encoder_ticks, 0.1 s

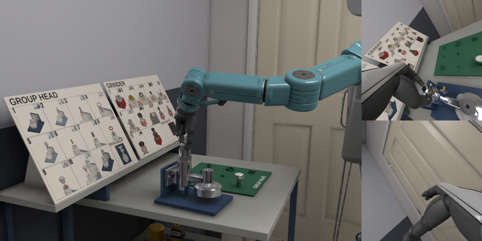R joints -45 14 57 144 60 -8 65, 311 -464 362, 94 33 -1, 32 -89 32, 96, tips 15 -12 123, 21 106 124, 4 106 125. L joints 32 73 -14 62 101 -72 -57, 452 597 182, 0 0 -100, -87 50 0, 17, tips 16 -24 124, 15 -69 125, 7 -43 65. Torso joints 340. Base. Camera -304 1555 485, 62 -76 -19, -78 -63 1
1539,2210,2694,3682,2733,1953,2786,96,15,-12,123,21,106,124,4,106,125,2413,2881,1886,2749,3196,1231,1400,17,16,-24,124,15,-69,125,7,-43,65,340,0,0,2048

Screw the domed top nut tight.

1538,2210,2694,3682,2734,1954,2786,96,15,-12,123,21,106,124,4,106,125,2411,2882,1885,2751,3196,1232,1402,24,15,-18,124,15,-76,125,7,-43,68,340,0,0,2048
